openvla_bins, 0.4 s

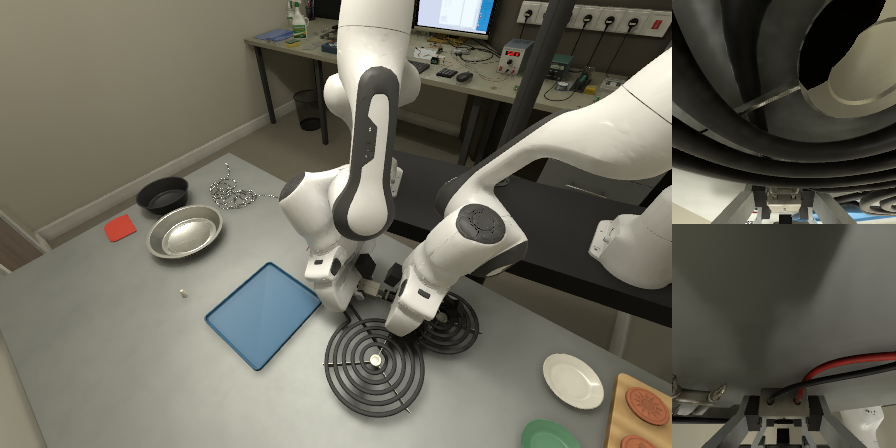R 62 137 686, 51 73 45, 41 -66 63, 35. L 136 158 659, -26 57 78, -42 66 -62, 25. Camera 1403, -6 -70 -71

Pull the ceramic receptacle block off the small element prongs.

120 125 132 128 130 130 0 128 127 128 128 129 130 0
